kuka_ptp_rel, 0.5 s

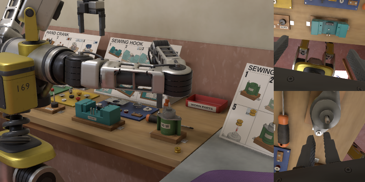R joints 84 67 -78 119 -89 97 104, 375 -277 126, 0 0 -100, -79 -61 1, 17. L joints 142 21 -103 93 -42 96 -112, 347 52 367, 0 0 -100, 0 -100 0, 110. Torso joints 376. Base. Camera -675 -1096 608, 71 63 -31, 66 -75 0

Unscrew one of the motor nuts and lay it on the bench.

R: PTP_REL {A1 -1.28, A2 -0.39, A3 -0.77, A4 -0.25, A5 -1.32, A6 -1.16, A7 0.29}
R: GRIP(14.0)
